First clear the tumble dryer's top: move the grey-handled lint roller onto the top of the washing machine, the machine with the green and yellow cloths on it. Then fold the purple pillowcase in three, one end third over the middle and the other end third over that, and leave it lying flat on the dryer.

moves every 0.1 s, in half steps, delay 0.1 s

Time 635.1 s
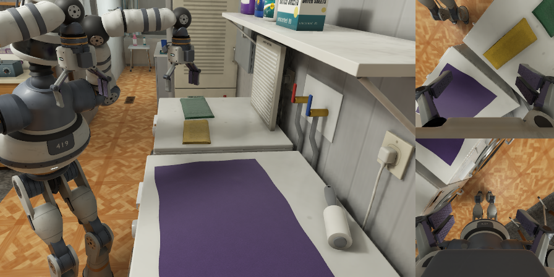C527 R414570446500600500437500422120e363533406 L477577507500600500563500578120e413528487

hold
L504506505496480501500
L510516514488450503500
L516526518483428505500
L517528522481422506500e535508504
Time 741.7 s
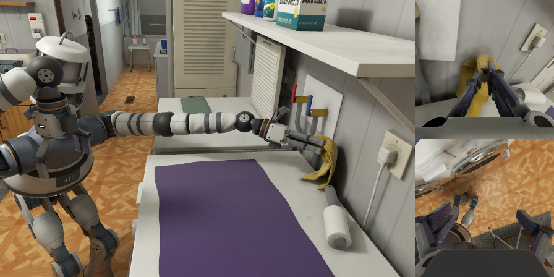C527 R412599408500600500468500405120e355571386 L583601445591514460466469411009e466603485

L506514498
hold
hold
hold
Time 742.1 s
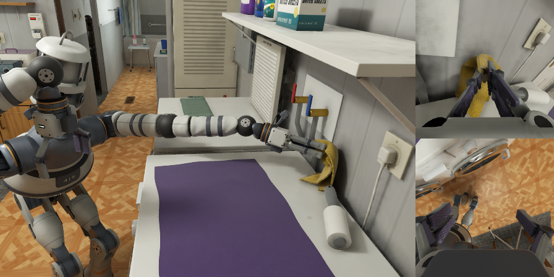C527 R412599408500600500468500405120e355571386 L584604445591514460466469411009e467605486

hold
L498514501506502500500
L496530501513502500500
L494540502516504499500
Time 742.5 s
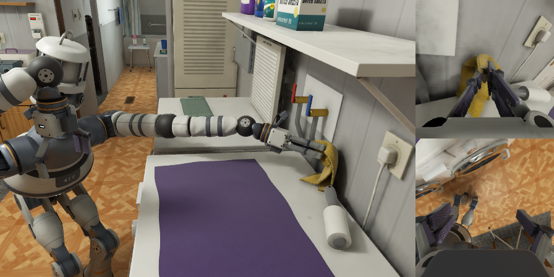C527 R412599409500600500468500405120e355571386 L584606445591515460466472411009e467605486

L492540502517504501500
L491538505517504501500
L489536505517502501500e487508477
L488532508517504501500e485510477
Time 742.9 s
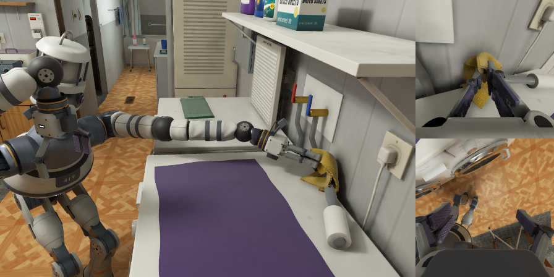C527 R412599408500600500468500405120e355571386 L582613446590520460464482409009e465606482

L486528508515504502500e485508477
L486526508516504504500
L486526508516502504500
L485526506515502502500
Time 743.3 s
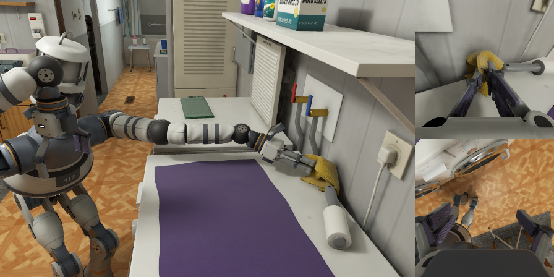C527 R412599409500600500468500405120e355571386 L579619447588526460462490408009e462608477

L489522505513502500500
L492520502
L496518501504502501500
L498516499504502499500
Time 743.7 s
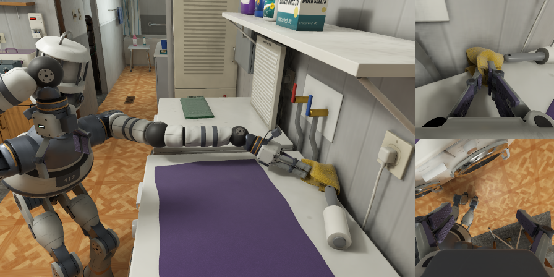C527 R412599408500600500468500405120e355571386 L577624448588529461461496408009e459609475

L498512499
L500508500
hold
L500504500
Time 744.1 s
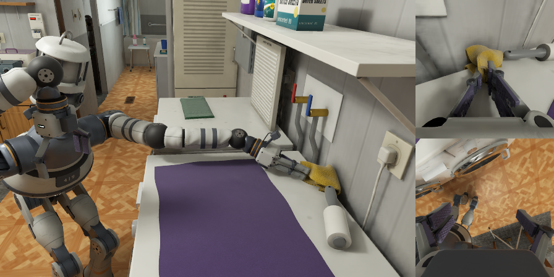C527 R412599409500600500468500405120e355571386 L577625448588529461460497408009e459610474

hold
hold
L507504496
L512504492
L516504491
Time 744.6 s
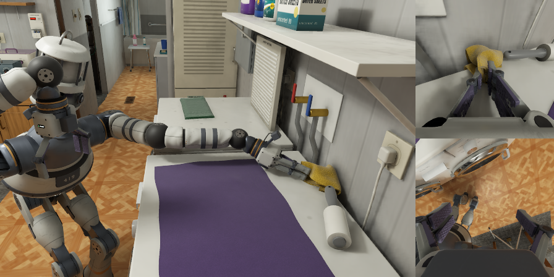C527 R412599409500600500468500405120e355571386 L578625448588529461460497408009e459610474

L519504492
L519504492501500498500
L518504490
L518504490
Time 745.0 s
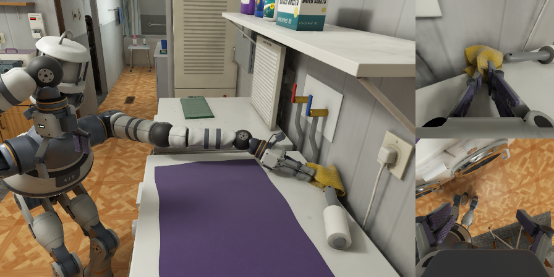C527 R412599409500600500468500405120e355571386 L581625446588528461460498408009e463611479

L516502491
L511502495
L506504498
R500500500
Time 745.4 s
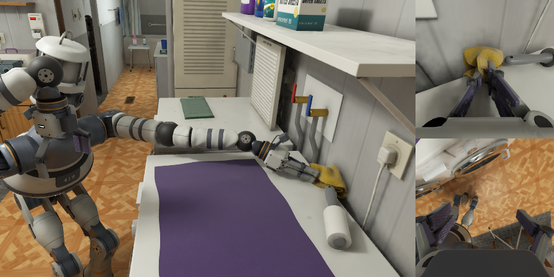C527 R412599409500600500468500405120e355571386 L583625445588528461460498408009e467612484

hold
L502504499500500500500
hold
hold
L501494498496500499500
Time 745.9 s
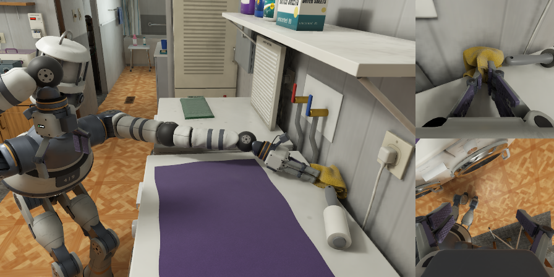C527 R411599409500600500468500405120e355571386 L583625445588527461460497408009e468613485

L503486495491498497500
L502478493488498495500
L502476493486498496500
L501474496485498498500
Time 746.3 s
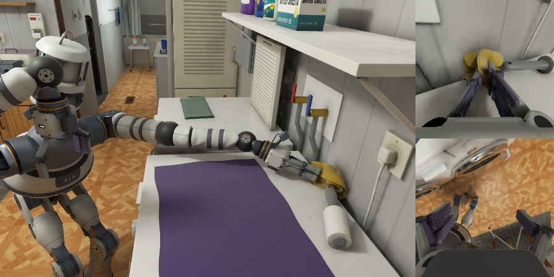C527 R412599409500600500468500405120e355571386 L584622444589523460461492408009e467612485

L501474498485498500500
L501474498485498500500
L502476499485498500500
L504478499485496498500
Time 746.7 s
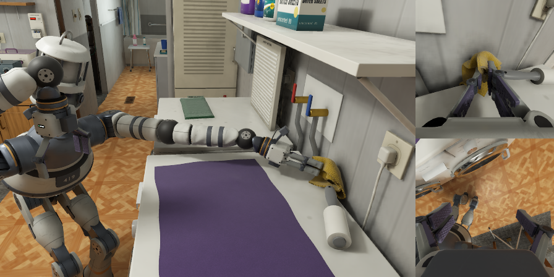C527 R412599409500600500468500405120e355571386 L584617443590519460463483409009e468611485

L502478499485496500500
L502484499489498499500
hold
hold
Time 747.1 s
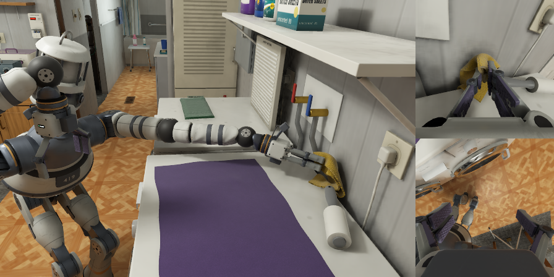C527 R412599409500600500468500405120e355571386 L584614443590515460464476410009e468610486

hold
hold
L496500493498502501500
L494500485
L492498479501502502500
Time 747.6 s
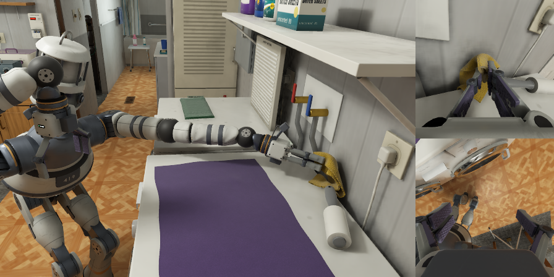C527 R412599409500600500468500405120e355571386 L584614443590515460464476410009e468610486

L490498480501504502500
L490500482
L492500481498504501500
L492500479
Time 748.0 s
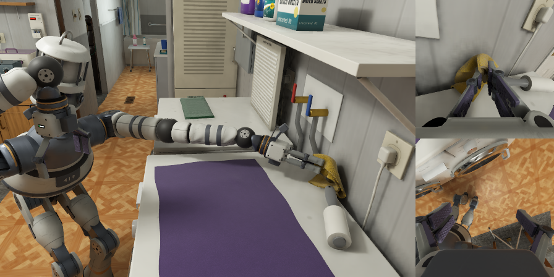C527 R412599409500600500468500405120e355571386 L582613439589516458462476411009e467609484

L492500481498504499500
L490500480499504498500
Re498500501 L490500482500504500500e496508493
L490500482500504500500
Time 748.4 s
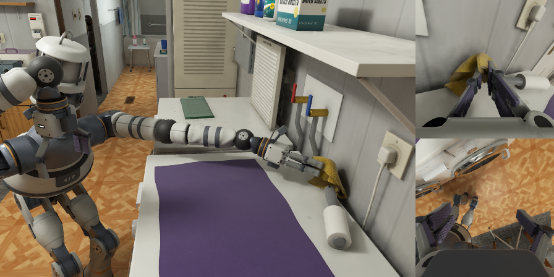C527 R412599409500600500468500405120e355571386 L580614435589515456460476412009e466609483

L490502480498504501500
L492502481498504501500
L492502479500504500500
L492502479500504500500
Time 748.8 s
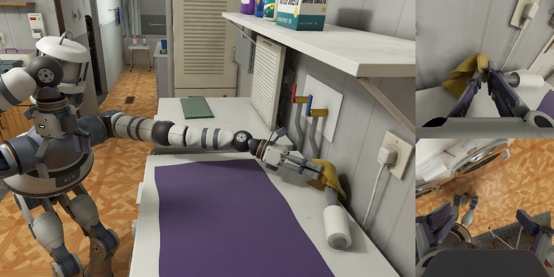C527 R412599409500600500468500405120e355571386 L579614431588515454458476412009e465610481

L490500480498504501500
L490500482498504501500
L490500482500504500500
L495502489
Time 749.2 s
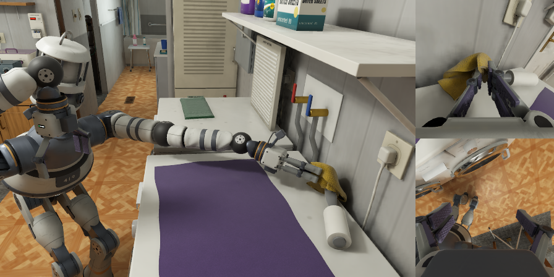C527 R412599409500600500468500405120e355571386 L577614427586515452457475413009e464610480

hold
hold
hold
L496500493500504500500
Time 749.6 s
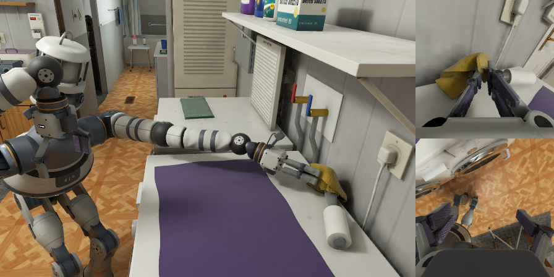C527 R412599409500600500468500405120e355571386 L576614426586516452456476414009e464611480

L492498486
L490498480498504501500
L490498480498504501500
L490500480500504500500
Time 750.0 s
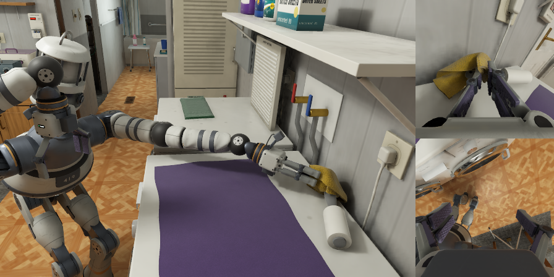C527 R412599409500600500468500405120e355571386 L574614423585516450454476414009e463610479

L490500482499504498500
L489500483499504498500
L489500483500504500500
L488498481500504500500
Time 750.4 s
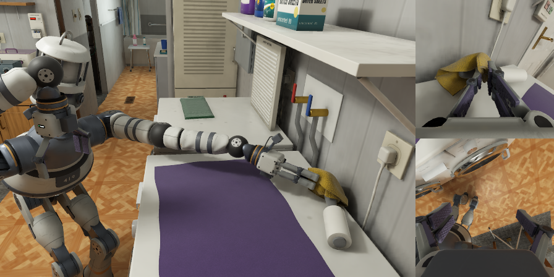C527 R412599409500600500468500405120e355571386 L572614420584515448452476415009e462610478

L490498480500504500500
L490500482498504501500
L491500484500504500500
L495500489500504500500
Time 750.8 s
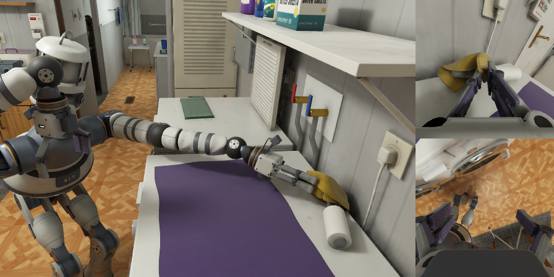C527 R412599409500600500468500405120e355571386 L570614416583515447451476416009e461610477

hold
hold
L507502508502500499500
L511504517504498499500
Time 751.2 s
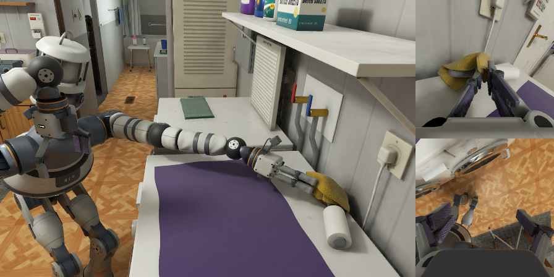C527 R412599409500600500468500405120e355571386 L569614415583516446450476417009e461610477

L513506523505498496500
L513506523505498496500
L513504523508498498500
L514504525508498498500
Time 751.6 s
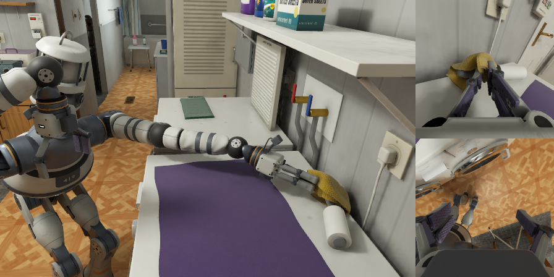C527 R412599408500600500468500405120e355571386 L572615420584516448451480415009e462610477

L513506523508498498500
L513508523508498498500
L513510521510498497500
L512514519512498497500
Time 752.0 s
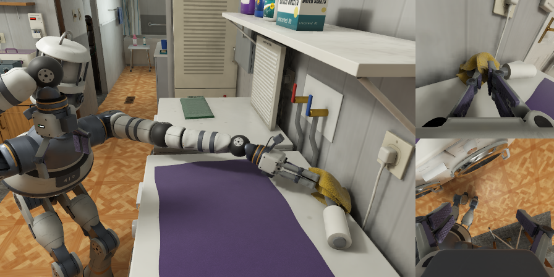C527 R412599409500600500468500405120e355571386 L575617425585518450452485413009e463610479

L508516514512500497500
L506518513512500499500
L506520513513500500500
L506518513513500500500
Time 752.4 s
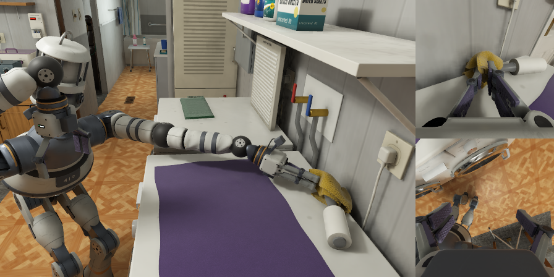C527 R412599409500600500468500405120e355571386 L576620428585520452453492412009e464611480

L504512507508500500500
hold
hold
L500500500
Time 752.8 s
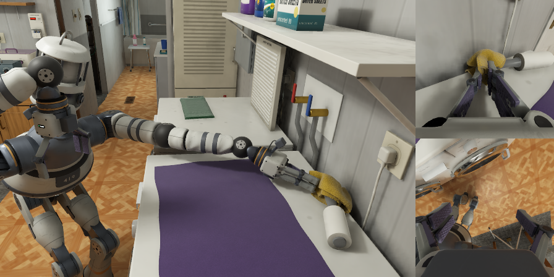C527 R412599409500600500468500405120e355571386 L577622429585523453453496412009e465612481

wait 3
L502506501504500499500
L503512503506500498500
L506516505508502498500
L503514503506502498500
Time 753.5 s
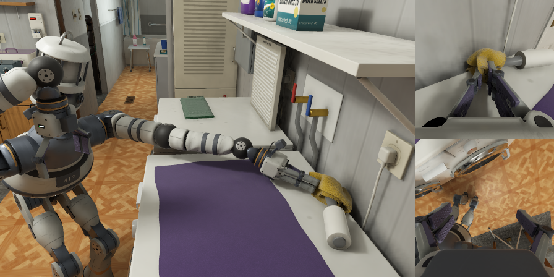C527 R412599409500600500468500405120e355571386 L577624429586523454453498412009e466613482

L502512501506500498500
L499508498504500499500
L500506500504500499500
hold
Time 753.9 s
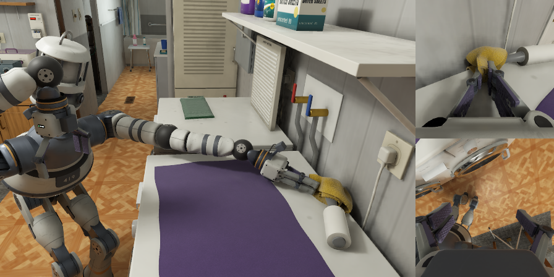C527 R411599409500600500468500405120e355571386 L578625430586523454452501412009e467614483

hold
L496502501
L492504502502500501500
L490504503
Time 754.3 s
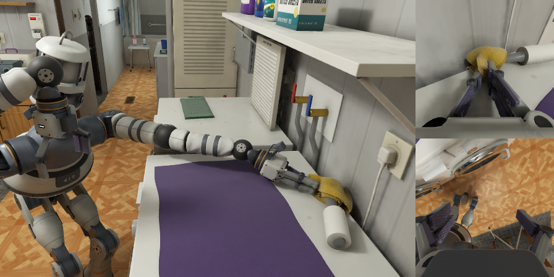C527 R412599409500600500468500405120e355571386 L577625430586523454452501412009e466614482

L488504503502502501500
L488504503e482496476
L490504501503500503500e484502482
L490504501e487498483
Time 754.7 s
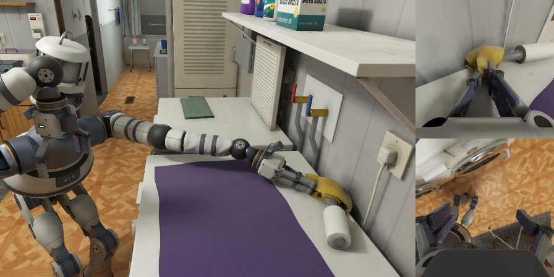C527 R412599409500600500468500405120e355571386 L575625430585524453452501413009e462612477

L490504503
L492504502
hold
hold
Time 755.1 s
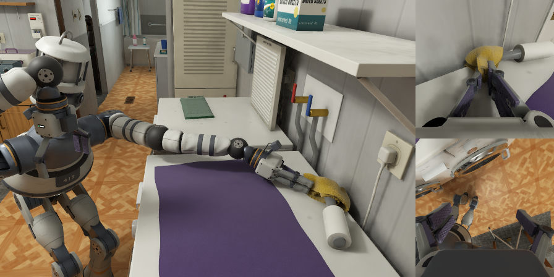C527 R411599409500600500468500405120e355571386 L574625431585525454452501412009e460612474

hold
L502498499
L504492499
L507492496
L511496495
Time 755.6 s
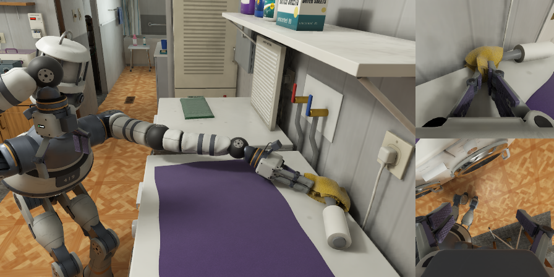C527 R412599409500600500468500405120e355571386 L574625430585526454452501412009e460611475

L510502493
L509504495
L505506496
L502508499
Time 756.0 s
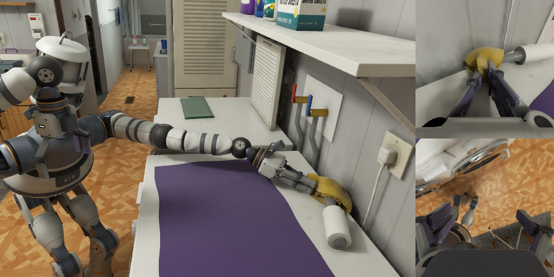C527 R412599409500600500468500405120e355571386 L576625429585526454452502412009e464612479

hold
hold
L500504500
hold
hold
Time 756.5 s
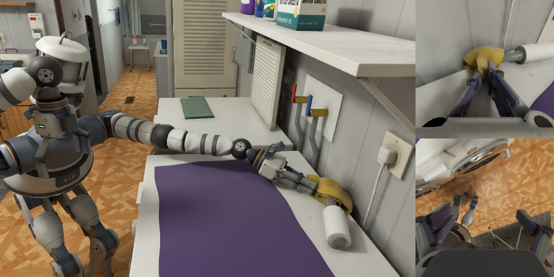C527 R412599409500600500468500405120e355571386 L576625429585525454452501412009e464613480

L494504502502502501500
L486504502503502503500
L482504501
L480504502504500505500
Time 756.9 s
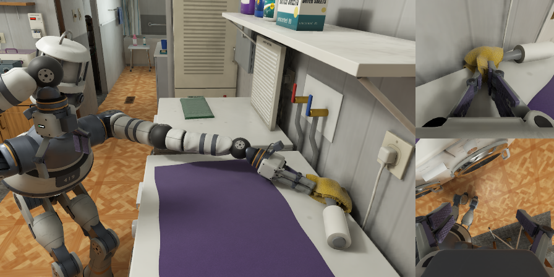C527 R412599409500600500468500405120e355571386 L575625430584526453451501413009e463612478

L480504502
L480504502504500505500
L479504500506502505500
L479504500506502505500
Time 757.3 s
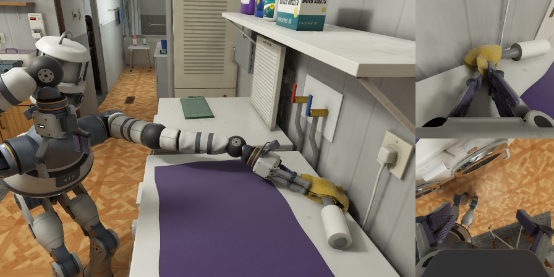C527 R412599409500600500468500405120e355571386 L571625430584529454451501413009e458609473

L479504498504502505500
L479504498504500505500
L479504498504500505500
L479504500504500505500
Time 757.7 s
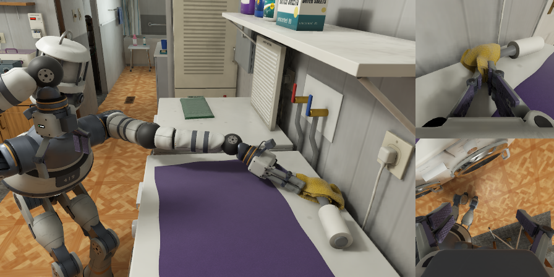C527 R412599409500600500468500405120e355571386 L567625430583532454451501413009e454607469

L485504500
hold
hold
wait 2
L500504500
